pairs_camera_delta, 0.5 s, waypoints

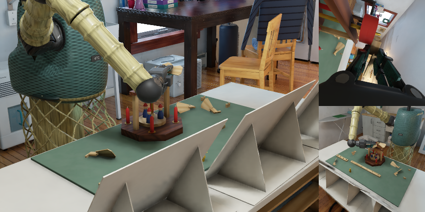R 23 -127 1687, 24 -33 91, 0 -94 -33, 21. Base. Camera 702, -2 -94 -34

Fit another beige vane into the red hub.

position x=+1 y=+0 z=+1 grip=+16 | base forward=+0 left=+0 turn_left=+0.0
